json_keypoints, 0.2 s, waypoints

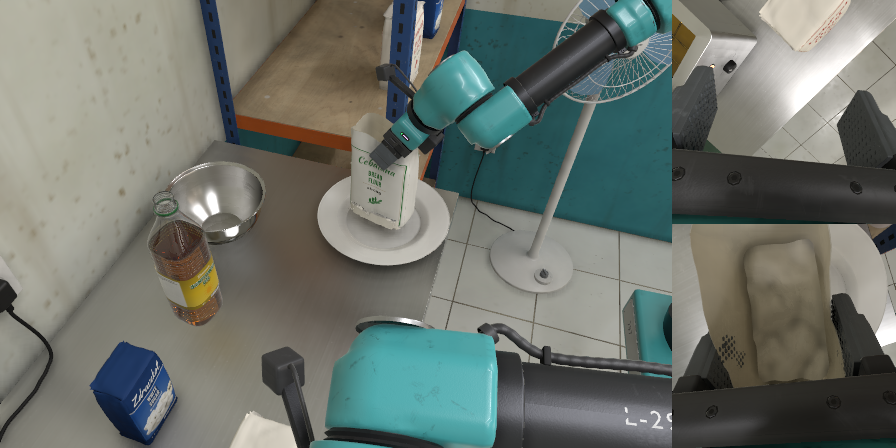R 662 -198 207, 51 -16 -85, -31 -95 -1, 66. L 627 452 339, 44 -22 -87, -84 -46 -30, 94. Camera 539 575 820, 20 -66 -72, -96 -27 -1
{"right": {"points": [600.9, -178.8, 308.4, 675.4, -157.1, 207.2, 648.6, -239.1, 206.7]}, "left": {"points": [574.6, 477.9, 443.8, 579.1, 425.6, 321.8, 674.5, 477.6, 356.3]}}

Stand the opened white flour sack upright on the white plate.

{"right": {"points": [600.5, -188.0, 303.4, 673.7, -170.8, 202.1, 649.5, -244.3, 201.7]}, "left": {"points": [574.6, 478.0, 443.8, 579.2, 425.7, 321.7, 674.5, 477.8, 356.2]}}
